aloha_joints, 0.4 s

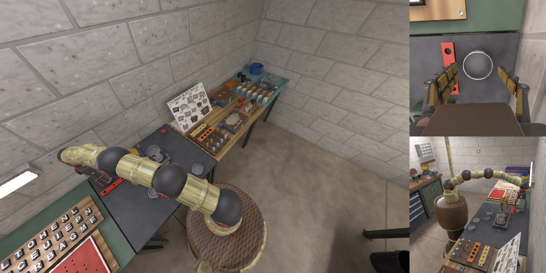R joints -22 64 13 40 0 62 -68, 789 311 69, -1 0 -100, 100 0 -1, 96. Torso joints 276. Base. Camera 31 138 960, 39 -48 -79, -77 -64 1
[-0.386, 1.126, 0.235, 0.695, 0.006, 1.086, -1.189, 0.73, 0.276, 0.000, 0.000, 0.000]

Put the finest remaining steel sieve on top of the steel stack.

[-0.387, 1.171, 0.230, 0.668, 0.005, 1.075, -1.188, 0.52, 0.276, 0.000, 0.000, 0.000]
